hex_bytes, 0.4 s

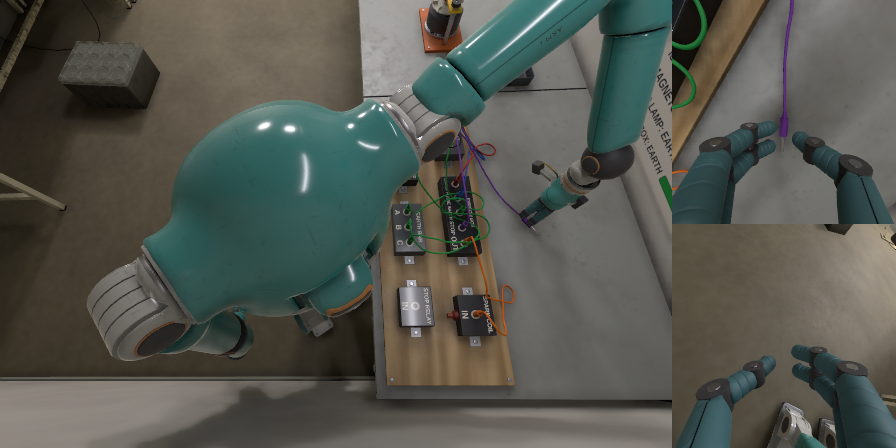R -436 1220 141, -33 74 58, 44 -43 79, 17, tips 0 -18 145, 12 16 146, -12 16 146. L 449 741 309, 0 100 0, 83 0 56, 17, tips 0 18 145, 12 -16 146, -12 -16 147. Base. Camera 1580, -5 93 36, 100 5 0

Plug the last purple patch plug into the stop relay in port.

800800800800800800DDF80080080080080080080080080081D7FD9687DC7F3820DDF800800800800800800800800800800800800
